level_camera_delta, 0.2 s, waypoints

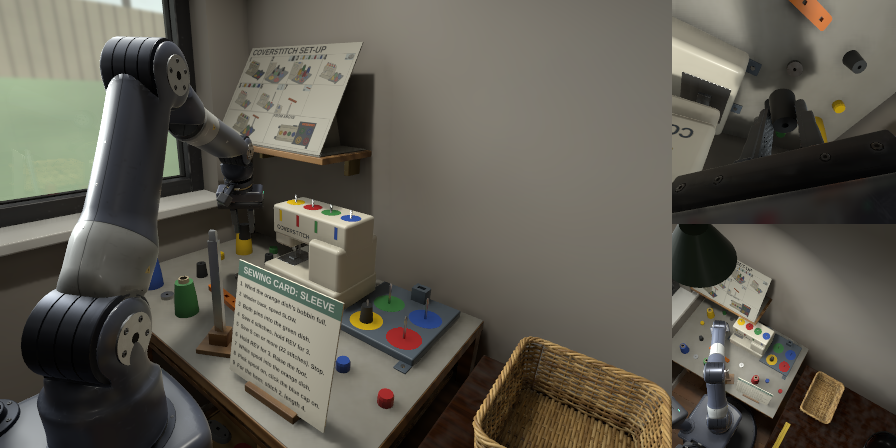R -233 354 944, -1 97 26, -99 2 -10, 27. Base. Camera 520, 1 33 94, 100 -4 0

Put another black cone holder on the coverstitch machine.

R560450450496501499494 B500500500
